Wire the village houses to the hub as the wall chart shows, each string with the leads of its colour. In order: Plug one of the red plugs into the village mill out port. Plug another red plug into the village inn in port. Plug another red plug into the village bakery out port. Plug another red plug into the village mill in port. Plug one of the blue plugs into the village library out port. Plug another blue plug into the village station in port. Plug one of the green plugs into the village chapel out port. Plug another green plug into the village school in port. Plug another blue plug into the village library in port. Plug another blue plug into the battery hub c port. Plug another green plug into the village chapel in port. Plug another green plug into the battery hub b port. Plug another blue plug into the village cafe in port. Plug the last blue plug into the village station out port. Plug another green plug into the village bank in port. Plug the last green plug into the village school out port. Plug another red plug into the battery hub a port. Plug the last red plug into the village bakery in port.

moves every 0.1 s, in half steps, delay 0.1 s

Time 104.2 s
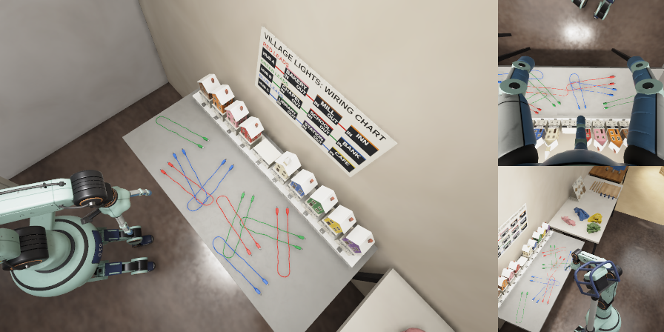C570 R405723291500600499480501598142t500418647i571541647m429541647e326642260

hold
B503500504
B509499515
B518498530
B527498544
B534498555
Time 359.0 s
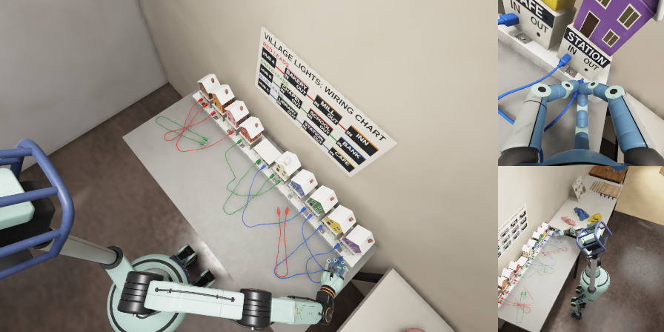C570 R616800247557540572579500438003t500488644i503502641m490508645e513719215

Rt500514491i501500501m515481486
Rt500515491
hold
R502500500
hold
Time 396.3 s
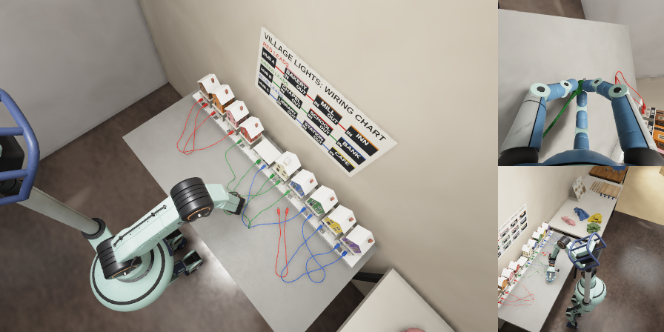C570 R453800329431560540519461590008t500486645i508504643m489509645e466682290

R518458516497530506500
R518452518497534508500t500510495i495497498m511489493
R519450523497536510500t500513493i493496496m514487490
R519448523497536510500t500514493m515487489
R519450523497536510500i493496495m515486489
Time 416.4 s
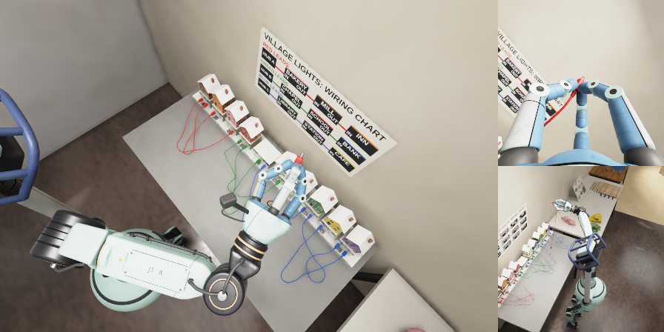C570 R527614289551477583573460445004t500485645i504503643m491507644e411643259

Rt498516492
Rt498516492
Rt498516491
Rt498516491
Rt498516491
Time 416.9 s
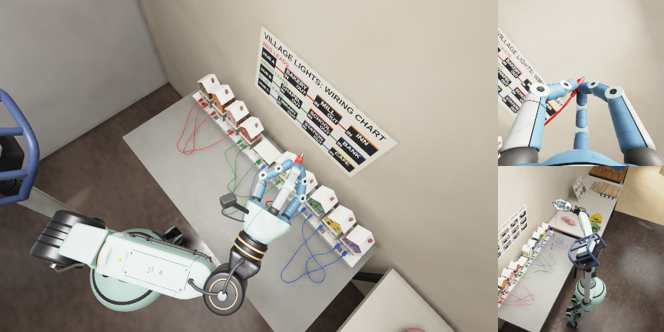C570 R527614289551477583573460445004t500485645i504503643m491507644e411643259

Rt498516491
Rt498516491
Rt498516491
Rt498516491
R496502503498500500500t498516491
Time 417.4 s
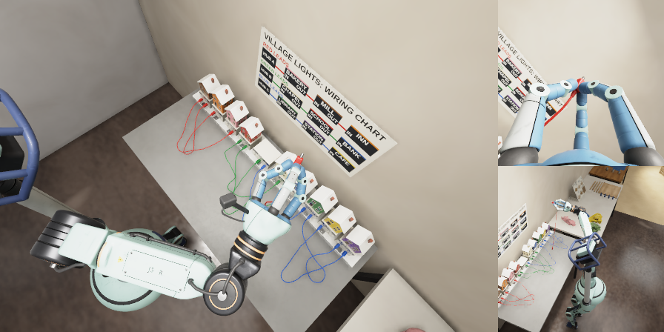C570 R527614289551477583573460445004t500485645i504503643m491507644e411643259

R487504508498498500500t498516491
R478506515496494500500t498516491
R471506521494490499500t498516491i499499499
R465510526494488499500t498516491
R458512529494486499500t498516491
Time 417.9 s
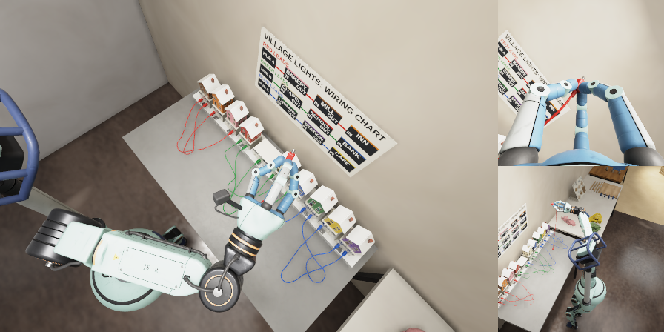C570 R522615292547480586575458449004t500485645i504503643m491507644e409643260

R452510532492484499500t498516492m515482486
R452512532492484499500t498518490i496498498m517480484
R452512532492482499500t498520488i493496496m520479481
R453512535492482499500t498518490i496498498m517480483
R453512535492482501500t498520488i494496496m520479481
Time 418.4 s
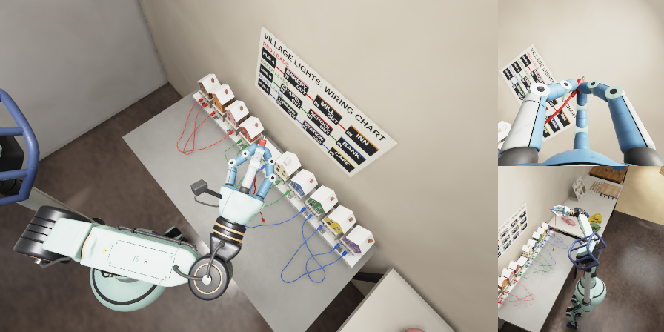C570 R509619301534485593581455463004t500486645i504502643m491507644e403642261

R451512534492482499500t498520489i495497497m519479481
R452512532492480499500t498517491i498499499m516481485
R454512533492480499500t498519489i496497497m518480482
R453512535492480499500t498521488i493496496m521479480
R453512535494480499500t498519489i496497497m518480482
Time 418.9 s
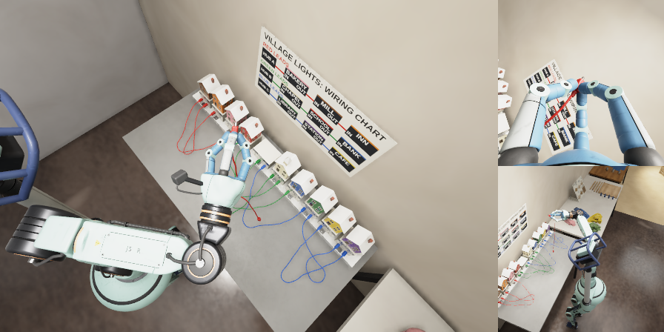C570 R496622310518491598586452480004t500486645i504502643m491507644e399642262

R452512532494480499500t498519489
R454512533494478499500t498518489
R453512535494478499500t498517491i498499499m516481485
R453514535494478499500t498519489i496497497m518480482
R451514534494478499500t498517491i498499499m516481485
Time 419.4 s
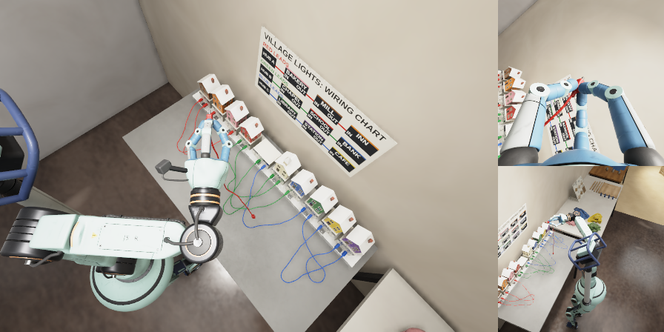C570 R482626320499496600587451499004t500486645i504502642m491507644e396642261

R454512533496476500500t498519489i496497497m518480482
R454512533496476498500t498521488i493496496m520479480
R454512533496476498500t498522487i492495495m522478479
R453512535496476500500t498521488
R453512535496476500500t498520488m520479480
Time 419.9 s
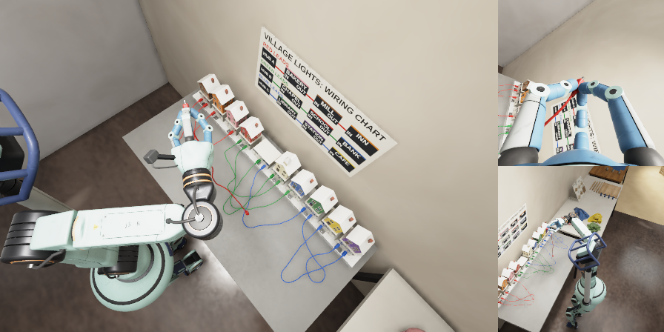C570 R468629329477500597584450520004t500486645i503502642m491507644e396642260

R453512535496476500500t498520488
R454512533496476500500t498520488m520478480
R453512535498474500500t498521487i493496495m521478479
R455512535498474500500t498521487
R456514533498476500500t498520488m520478480
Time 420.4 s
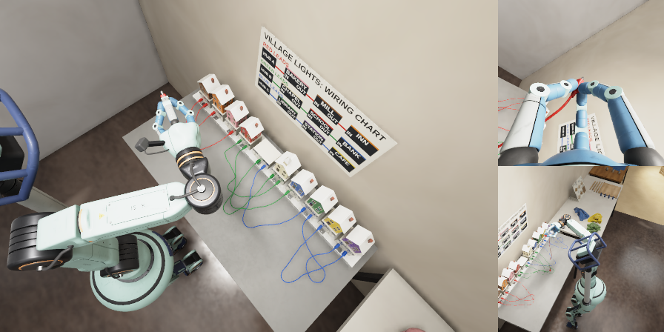C570 R455633339456503590577451540003t500486645i503502642m491506644e399642258

R456516531498478500500t498520488
R465526526496482503500t498520488
R476536517493488505500t498520488i494496496
R487528506496494503500t498519489i495497497m518479482
R496512501t498514493i501500501m513483488
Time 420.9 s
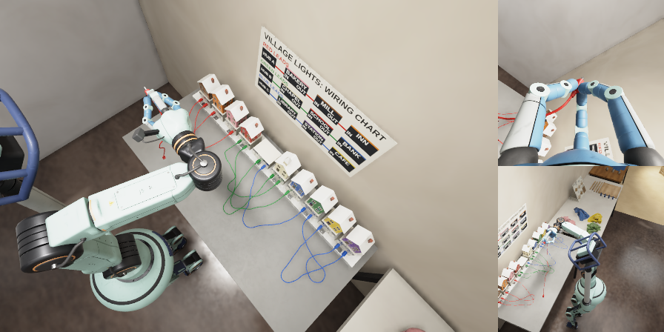C570 R444639346440505580570454555003t500486645i503502642m491506644e402642258

Rt498514492i501500500m514482487
Rt498516491m515482486
Rt498516491i499499499
R500504498t498516491
R503532494496500501500t498516491
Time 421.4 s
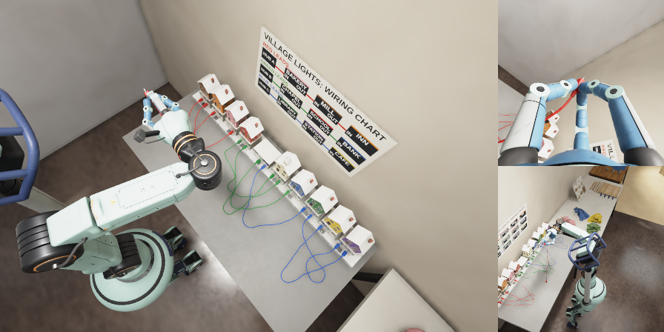C570 R443641346440505580570455556004t500485645i504502643m491507644e402642258

R509564491494502503500t498516491
R518586484496506503500t498516491
R523594479496510500500t498518490i496498498m517480484
R525598475499510496500t498520488i493496496m519479481
R528600473501508492500t498522487i491495495m521478479
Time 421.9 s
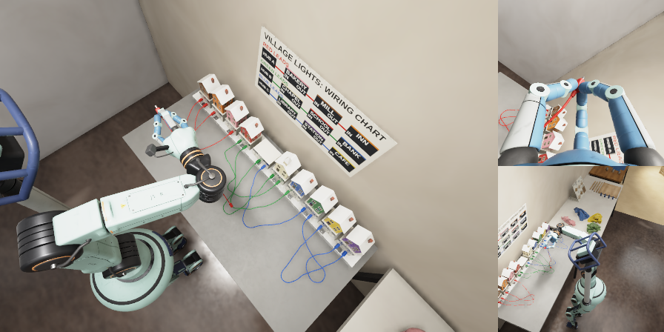C570 R447658343443506582573458554004t500485645i504502643m491507644e402642258

R529600475501506492500t498522487
R529600477503506492500t498521487
R529598479505506495500t498520488m520479480
R530598484504506497500t498520488i493496495
R535598494506506499500t498520488m520478480
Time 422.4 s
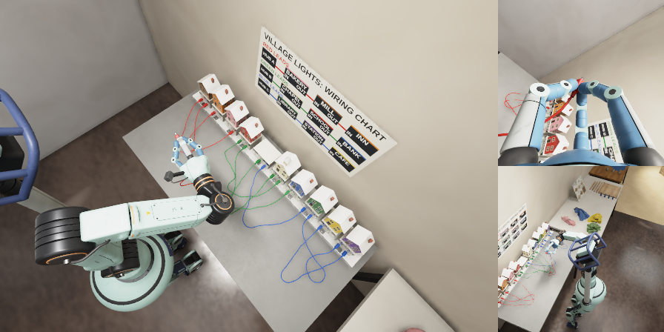C570 R454685336449506586574452547003t500486645i503502643m491507644e410643261

R536598504508506501500t498521488
R538596515508510503500t498521488
R542594521510514503500t498518490i496497497m517479483
R541592525510520503500t498519489i495497496m519479481
R541590527510528503500t498521487i494496495m521478479
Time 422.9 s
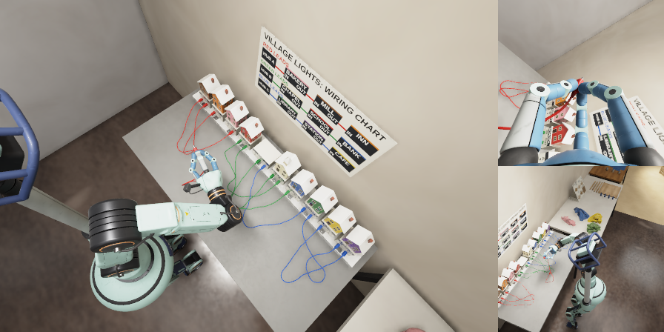C570 R465712338456498590578449536003t500486645i503502643m491507644e433650268

R539588527506532503500t498522487
R535584525502536500500t498521488m520478480
R533578524498538500500t498520488i494496496m519478480
R533574524494538497500t498520488
R532570522491538495500t498520488m520478480
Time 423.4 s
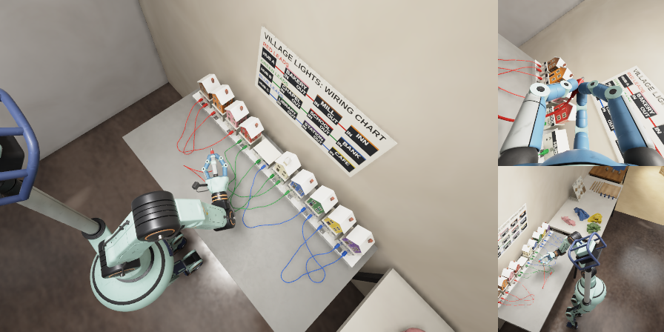C570 R476735346484492598586449509003t500486645i503502642m491507644e450660275

R530566522489538495500t498520488
R528564522485536494500t498520488i494497497
R526562519483534492500t498520488
R526560519481532490500t498521488i495497497
R528558522479532491500t498521488
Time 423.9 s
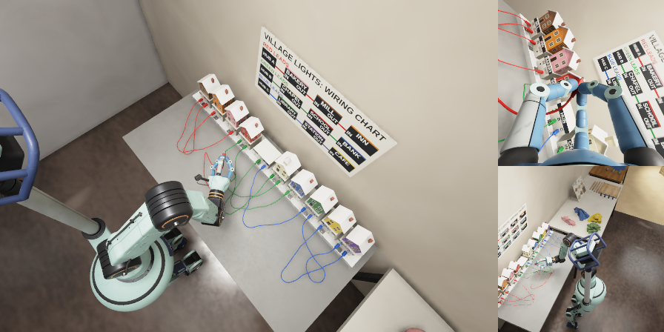C570 R484754352517503598581443488003t500486645i503502642m491507644e454667283

R528556522479532491500t498521488
R526556521477530489500t498520488
R526554521475530491500t498520488m519477480
R526554521477530491500t498521488
R526554521477530491500t498521488
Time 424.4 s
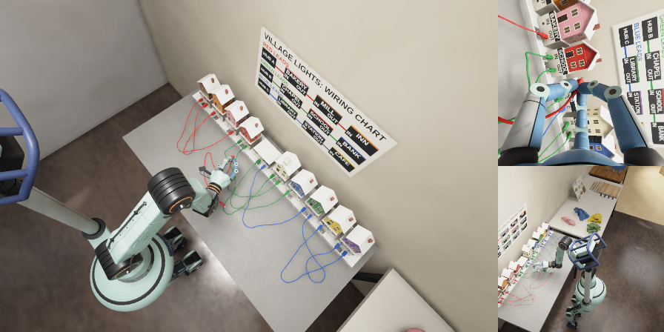C570 R492771357544519588571432479003t500486645i503502642m491506644e453672295

R526554521477530493500t498520488
R525552523476530495500t498520488
R525552523476530495500t498520488
R525552523480532498500t498520488
R525550523482532500500t498520488i496498498
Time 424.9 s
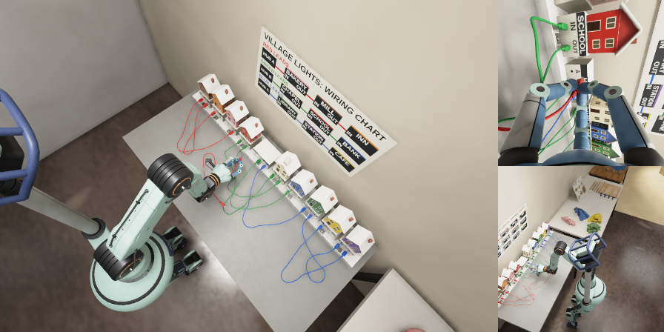C570 R500787362567533567560423478003t500486645i503502642m491506644e449680308

R527544526488530501500t500520489i483490485m522486483
R529538528494526501500
R529528528498520502500
R525518525500514500500
R520508519500508498500
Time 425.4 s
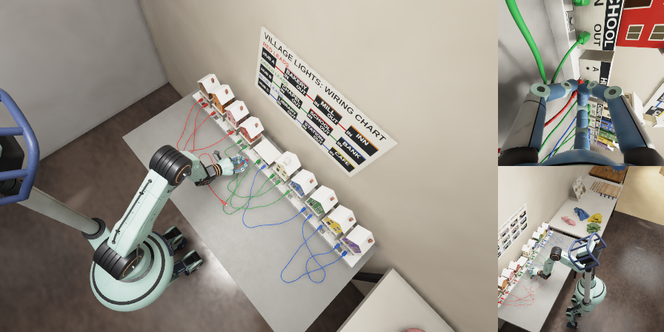C570 R507799368580539545554420472002t500486645i502501641m492508644e446690319

R514502514502504498500t500514493i490494493m516488489
R509500507t500513493i491495493m515489490
R504500502
hold
R500500502
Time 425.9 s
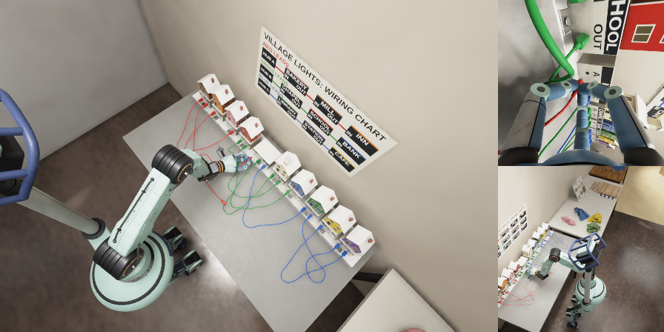C570 R511800371582538542552420470003t500486645i502502642m492508645e447693321

hold
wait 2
R508496503500500498500
R513494508500498498500
R513496508
R509498507
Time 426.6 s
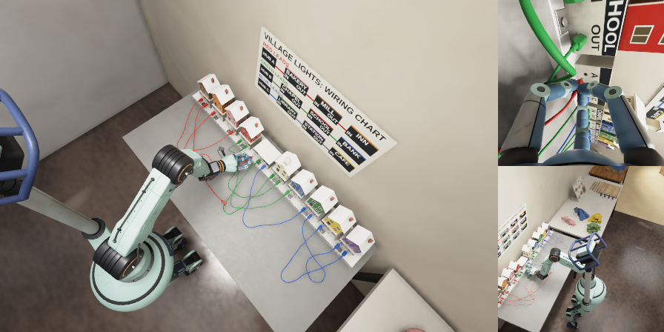C570 R512800372582537543552420470003t500486645i502502642m492508645e447693321

R507500507
R507500507
R507500505
R507500505
R509502505t500515493i490494493m516487489
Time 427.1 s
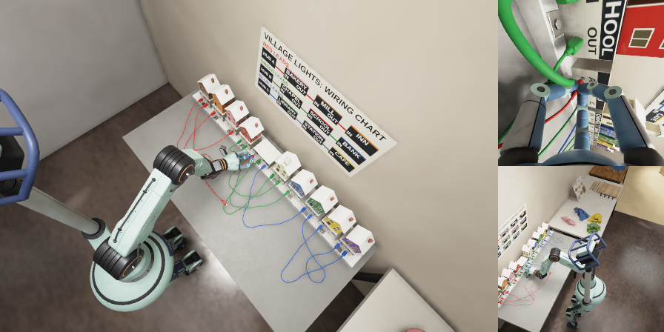C570 R514800373582537543552420470003t500486645i502502641m492508645e448694321

R509502507t500517491i487492490m519486486
R511502507t500519490i485491489m521485484
R513504510t500520489i484491487m523484482
R515504510
R517502512
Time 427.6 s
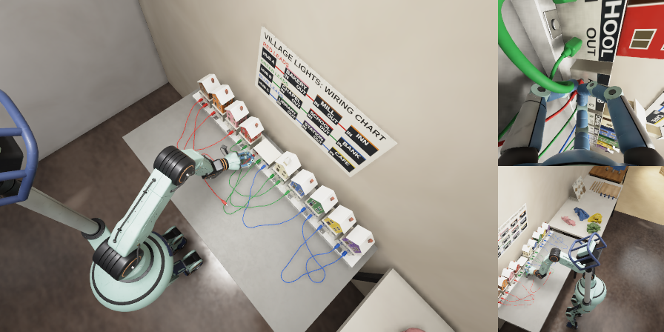C570 R515800374582537543552420470002t500487645i501501641m491508645e448695321

hold
R511504507
hold
hold
R511504507
hold
hold
R511504505
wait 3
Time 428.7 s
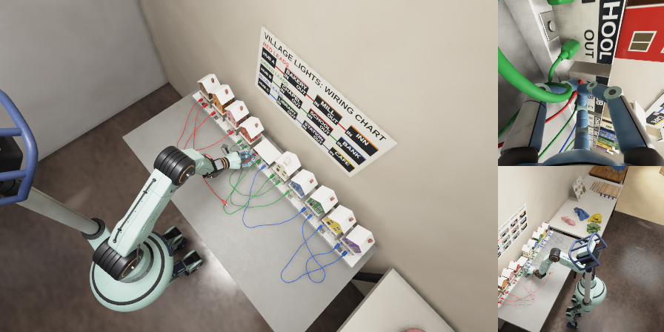C570 R516799375582537543552420470002t500487645i501501641m491508645e448695321

R509504505t500517490i488492490m520486485
R507504505t500506496i500499498m508493494
R506504503t500493500i515508504m493501500
R504504500t500488502i520511506m487504502
R496500500t500488502i521512506m486505502
R486496498t500490502i512507503m489505502
R474488495t500494501i504502501m496502501
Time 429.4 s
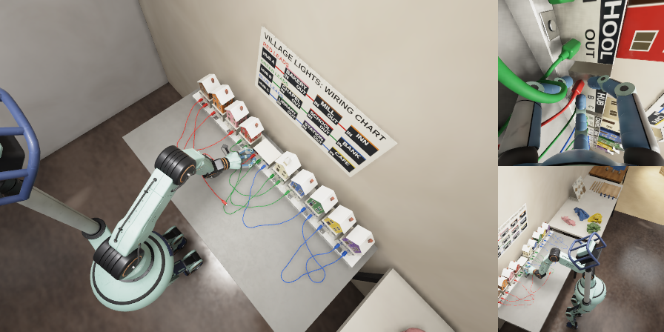C570 R516800375582537543552420470031t500475646i520512646m480512646e448695321

R468484494
R465482492500502500500t500499500m501500500
R463484489502506502500t500503500
R466482484503514504500m501500500
R468482478503522506500
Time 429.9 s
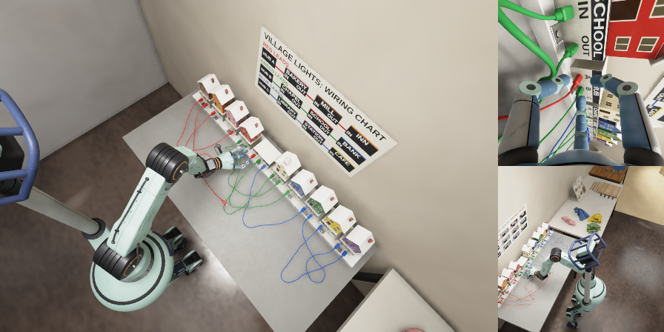C570 R507795372583537541552421468036t500473647i522512647m478513647e443689321

R473482472505528509500
R474484469505532509500
R474482467507534509500
R476484465507536509500
R476488465509536509500
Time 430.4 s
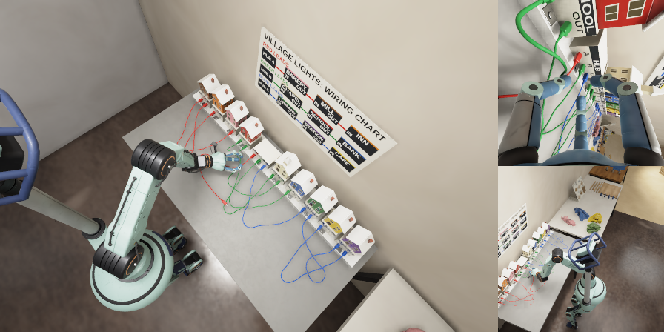C570 R500790364588542520546427450035t500474647i522512647m478513647e435683321

R474494467509534509500t500501499
R474500467509534507500
R474504465509536507500
R474508465509536507500
R474510465509534505500
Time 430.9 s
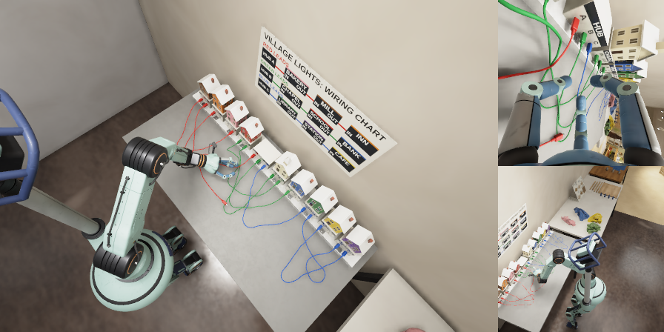C570 R493790353587548495532435431034t500475646i522512647m478513647e429680321

R476512465509534505500
R476510465511534505500
R476510465512534503500
R474510465512534503500
R474508465512534501500
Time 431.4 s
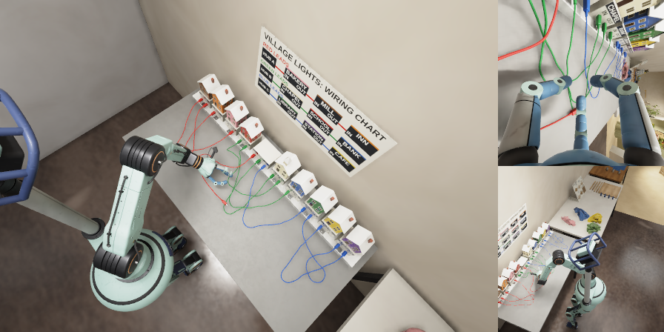C570 R486793343580553474510444418034t500475646i522512647m478513647e427680322

R476506465512534501500
R476508465510534501500
R476508465510534499500
R476508465512534499500
R478510463512534499500
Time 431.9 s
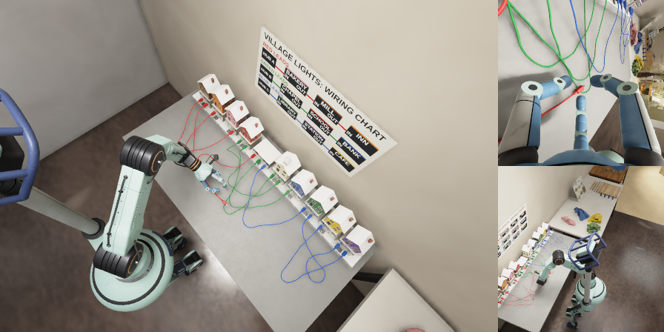C570 R479795332569558456483454413034t500475646i522512647m478513647e427680323

R488518464508528499500
R498524469506520499500
R502522480
R505516489500504500500
R505512493
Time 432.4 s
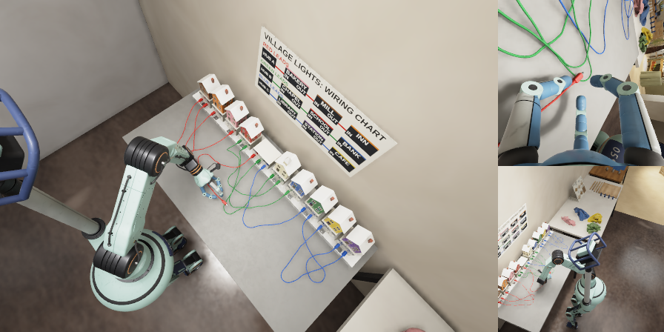C570 R477800325561560448467460415034t500475646i522512647m478513647e430682323

R504510497
hold
hold
R500500498
hold
hold
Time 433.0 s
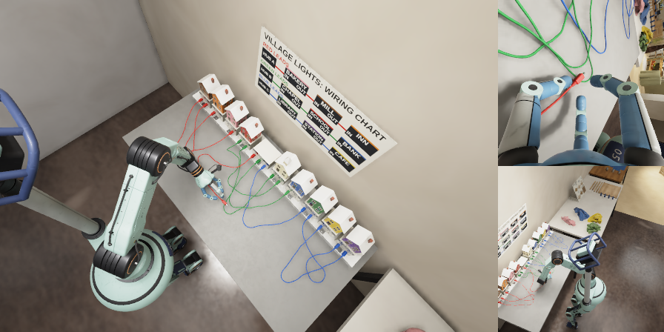C570 R477802324561560448466460415034t500475646i522512647m478513647e431683323

hold
R506516485500506500500t500504500i496498500m504497500
R514530469500512500500
R520532468t500504500i496498500m504497500
R519526476t500501500i499499499m502499499
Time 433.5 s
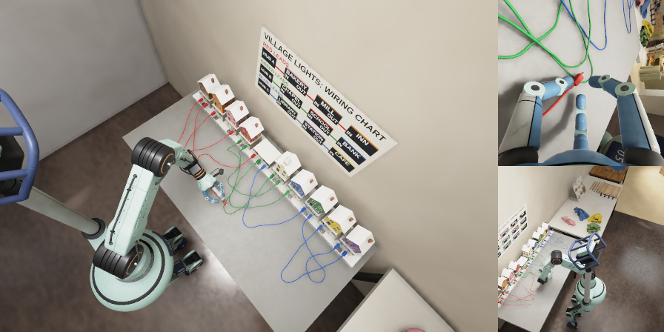C570 R479806319558560444462460417027t500479646i519511647m481511647e433686324

R514520486t500504499i495497498m506497498
R507512493t500502500i498499500m502499500
R502506498t500502499i497498499m503498499
Rt500504498i494496497m506496497
R500502500t500501500i499500500m501499500
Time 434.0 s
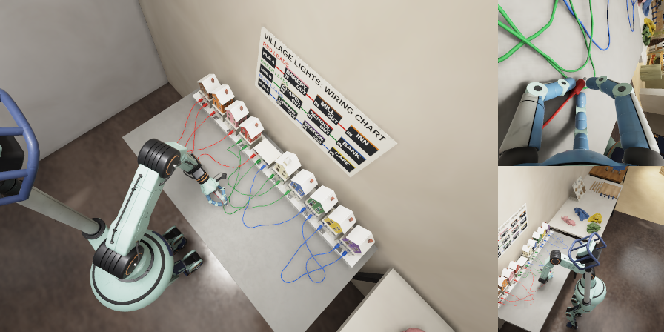C570 R482810317558560444462460417019t500482646i515509646m485508646e437689324

Rt500503500i496498499m504498499
Rt500505498i494497498m506496497
Rt500505498i495497497m506496497
Rt500505498i495497498m506496497
Rt500505498m505495497
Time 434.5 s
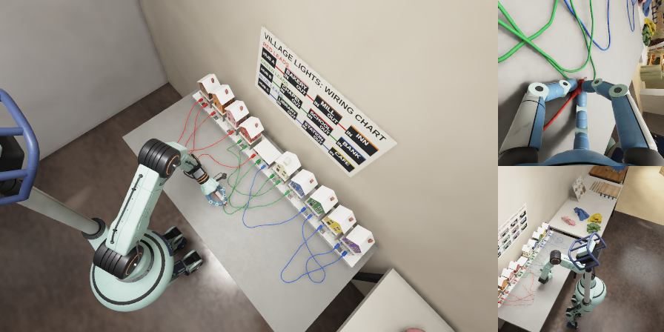C570 R482810316558560445462460417009t500485645i508505643m489507644e437689325

hold
R500496500t500506498i498499499m505494497
R500484500
R500472500
R500468500
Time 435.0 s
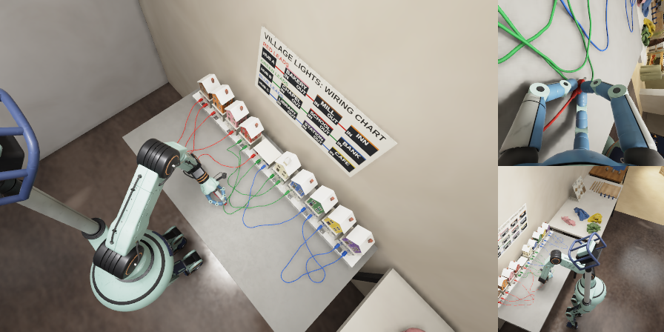C570 R482808317558560445462460417008t500485645i507504642m489508645e436688324

R500470500
R500476500m505492497
R500484500
R500492500
Rm506492496
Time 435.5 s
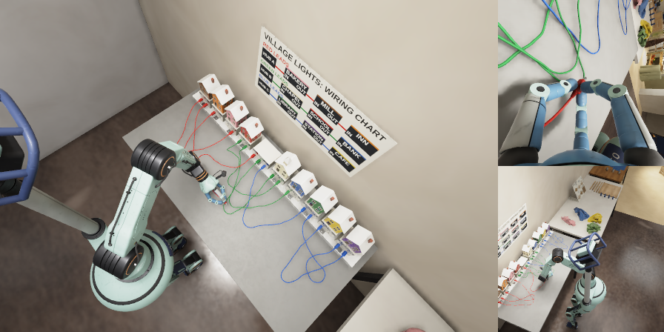C570 R482801317558560445462460417008t500485645i507504642m489507645e435682321

Rt500506497
hold
R500498502t500509496i496498498m509490494
R499488510498494500500t500516491i488494492m517485487
R497474522496488501500t500520488i484491488m521483482
R493458537494480503500i485492489
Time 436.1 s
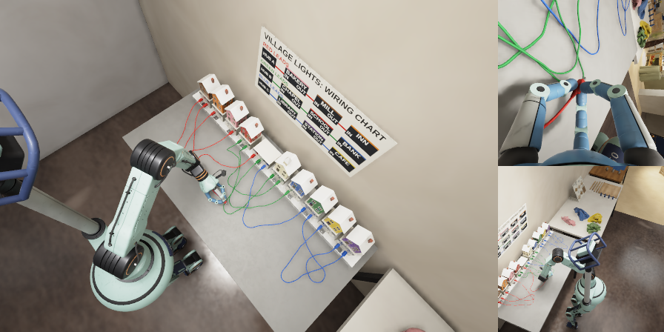C570 R482800318559560445463459416006t500485645i505503641m490507645e434681320

R492444551492472503500t500518490i489494493m519483484
R491438555490468501500t500514493i495497497m515486489
R491436559488466501500
R491434559488466501500m515485488
R490434561488466501500
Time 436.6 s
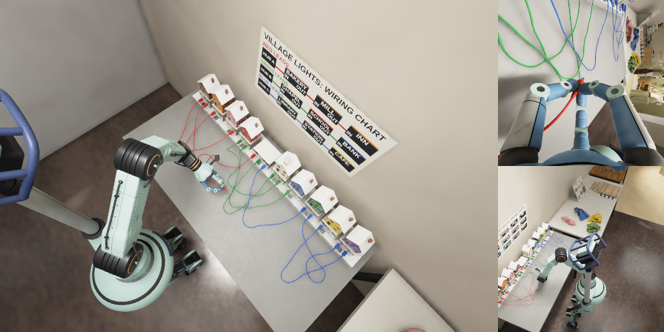C570 R480785331570557457486451414005t500486645i504503641m490507645e426673317

R490444563488466499500
R489458569488466499500
R488476577488466499500
R489488585488466497500i495497498m515484488
R489496589490466497500t500516492i494496497m516483487
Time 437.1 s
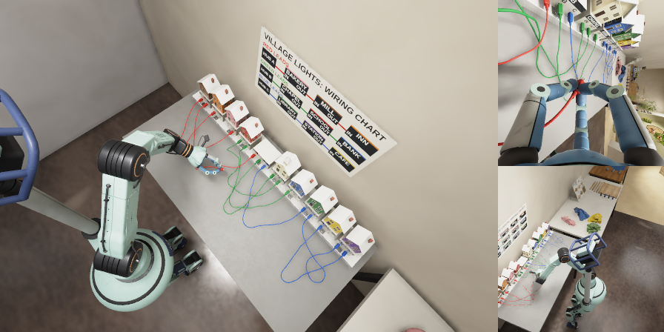C570 R477772350581553475513442420005t500486645i504503641m490507645e419668315

R489500589491466495500t499518490i492495495m518481484
R487504587491464495500t499520488i490494493m521480481
R487508587491464495500t499521487i489494492m522480480
R488520581491464493500t499521487
R491536575491464493500t499521487i490494493
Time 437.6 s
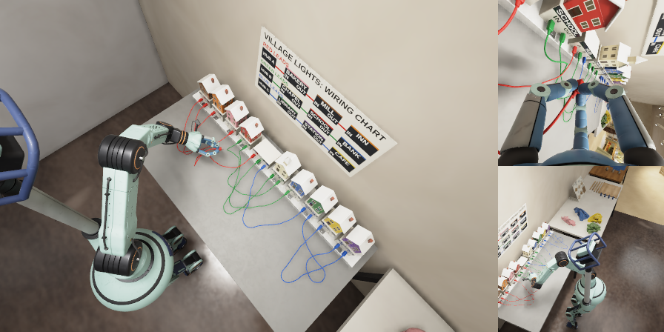C570 R474772375588548497534433434004t500486645i503502641m489506645e415674321

R491550569493464493500
R492560565493464493500
R492568562493464491500
R492568562493464491500
R495566560495466491500t499521487i491495494m522479479
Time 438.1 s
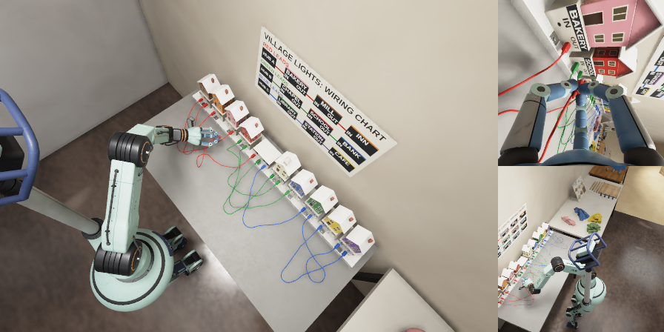C570 R472785395588542522547425453004t500486645i503502641m489506645e415687331

R499560556497470492500
R510548552497476494500
R519536545499482496500
R521520529t499522487i492495495
R518510516
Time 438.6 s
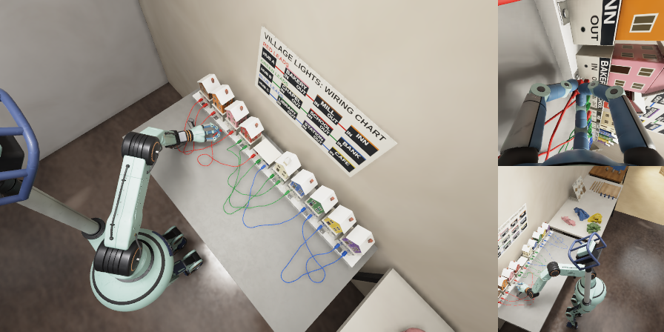C570 R472799410583537541551420469004t500486645i503502641m489506645e417701338

R511502507t499519489i495497498m520480482
R506502503t499515492i501500501m516482486
Rt499516491
Rt499517491
Rt499517490
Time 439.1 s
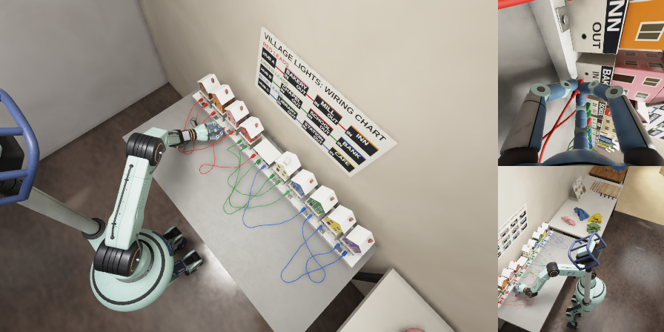C570 R475800413583537542552420469005t500486645i504503642m489506645e419703339

Rt499517491
hold
hold
R507496505493504507500
R513494508486508512500t499517490m516481485
R513494508491506509500t499518489i498499499m518480483
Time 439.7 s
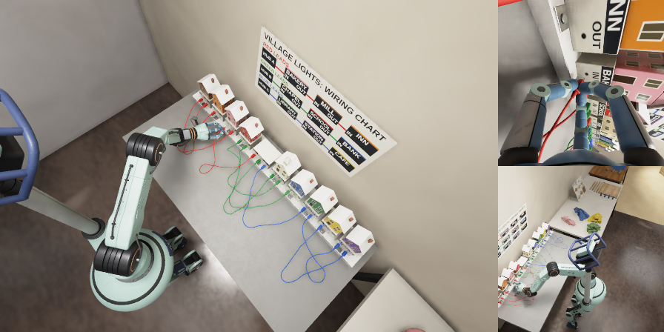C570 R476800413582541539553421470005t500486645i504503642m490506645e419703338

R509498507t499519489
R507500507t499519489i497498499
R505500507t499519489m519479482
R505500507t499519489
R507500505t499519489
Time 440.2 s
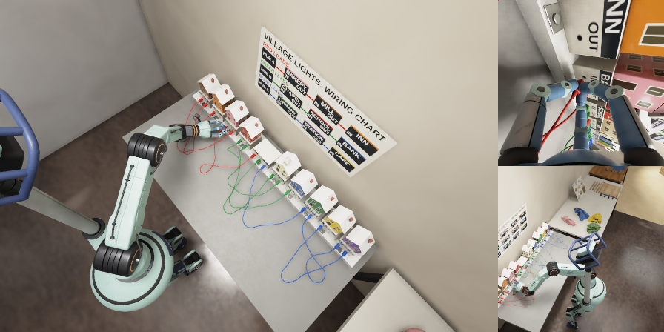C570 R478800415582544537555421472005t500486645i504503642m490506645e420703338

R507502505t499519489
R509504505t499521487i495497497m521478479
R511504507t499523486i493496496m523477477
R513504508t499522487m522478479
R513504508t499521487i494496496m521478480
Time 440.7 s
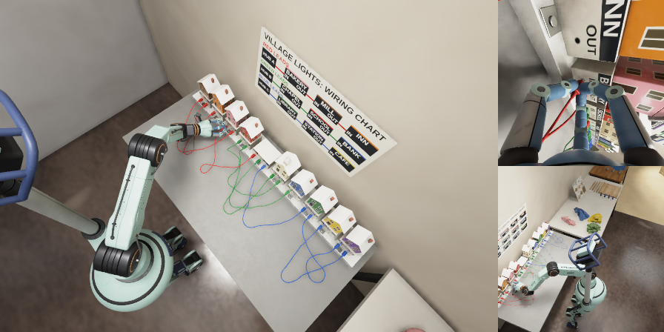C570 R479800416582544537555421472004t500486645i504503642m489506645e421704338

R515504510t499521487
Rt498521487i495496497
R515504508t498521487
Rt498521487i495497497
Rt498521487
